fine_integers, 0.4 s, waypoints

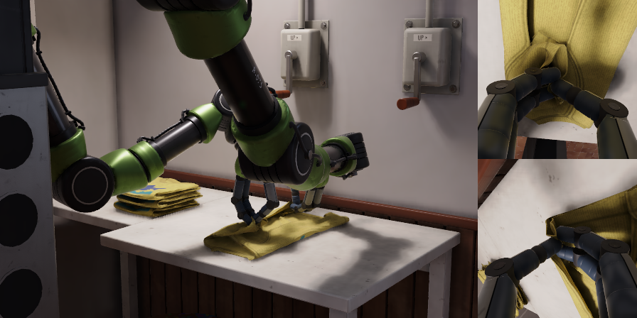R 734 62 34, 20 52 -83, -29 -78 -56, 0, tips 0 -4 140, 12 7 143, -12 5 143. L 536 28 45, 0 0 -100, 7 -100 0, 0, tips 0 2 139, 12 -5 143, -12 -7 144. Base. Camera -561 -830 431, 76 62 -18, 63 -77 -1
73374,6219,3371,-25124,4618,-1438,0,0,-382,13965,1152,660,14348,-1151,496,14309,53551,2819,4548,-31359,-1045,-40,0,0,159,13866,1151,-530,14321,-1151,-718,14375,0,0,0

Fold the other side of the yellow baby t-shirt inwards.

73341,5541,2936,-24413,4350,-1511,0,0,1801,12554,1152,-1437,13231,-1151,-1403,13302,53641,1956,4013,-31379,-1055,-65,0,0,-1806,12575,1151,1363,13263,-1152,1325,13345,1,-1,-1
